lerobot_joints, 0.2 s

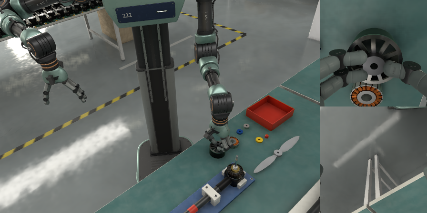R joints -19 80 136 69 -83 -45, 321 -353 294, 0 0 -100, 0 100 0, 126, tips 0 -75 146, 12 74 147, -12 74 147. L joints 0 0 87 0 -87 34, 417 240 37, 0 0 -100, -83 -56 0, 17, tips 0 19 130, 12 -15 131, -12 -14 131. Torso joints 889. Base. Camera 1121 46 868, -77 -3 -64, 4 99 -10
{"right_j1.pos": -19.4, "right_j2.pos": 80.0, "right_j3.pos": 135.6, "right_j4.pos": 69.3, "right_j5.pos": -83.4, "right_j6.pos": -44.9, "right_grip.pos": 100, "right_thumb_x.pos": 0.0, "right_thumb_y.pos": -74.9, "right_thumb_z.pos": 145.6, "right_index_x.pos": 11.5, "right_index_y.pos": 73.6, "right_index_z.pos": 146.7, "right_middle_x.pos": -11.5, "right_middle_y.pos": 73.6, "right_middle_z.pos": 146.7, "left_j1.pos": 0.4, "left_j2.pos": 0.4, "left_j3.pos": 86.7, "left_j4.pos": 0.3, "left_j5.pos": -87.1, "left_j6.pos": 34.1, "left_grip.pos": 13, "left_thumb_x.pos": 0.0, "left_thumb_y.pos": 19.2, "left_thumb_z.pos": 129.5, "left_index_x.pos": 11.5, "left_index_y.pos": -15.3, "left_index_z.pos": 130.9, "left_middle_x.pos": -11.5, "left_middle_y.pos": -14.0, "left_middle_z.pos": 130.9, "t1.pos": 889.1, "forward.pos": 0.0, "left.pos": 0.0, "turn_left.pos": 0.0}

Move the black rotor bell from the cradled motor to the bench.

{"right_j1.pos": -19.3, "right_j2.pos": 79.8, "right_j3.pos": 135.6, "right_j4.pos": 69.3, "right_j5.pos": -83.6, "right_j6.pos": -44.9, "right_grip.pos": 100, "right_thumb_x.pos": 0.0, "right_thumb_y.pos": -74.9, "right_thumb_z.pos": 145.6, "right_index_x.pos": 11.5, "right_index_y.pos": 73.6, "right_index_z.pos": 146.8, "right_middle_x.pos": -11.5, "right_middle_y.pos": 73.6, "right_middle_z.pos": 146.8, "left_j1.pos": 0.5, "left_j2.pos": 0.6, "left_j3.pos": 86.5, "left_j4.pos": 0.6, "left_j5.pos": -87.0, "left_j6.pos": 33.8, "left_grip.pos": 2, "left_thumb_x.pos": 0.0, "left_thumb_y.pos": 18.7, "left_thumb_z.pos": 129.0, "left_index_x.pos": 11.5, "left_index_y.pos": -14.8, "left_index_z.pos": 130.4, "left_middle_x.pos": -11.5, "left_middle_y.pos": -13.5, "left_middle_z.pos": 130.4, "t1.pos": 889.0, "forward.pos": 0.0, "left.pos": -0.1, "turn_left.pos": 0.0}
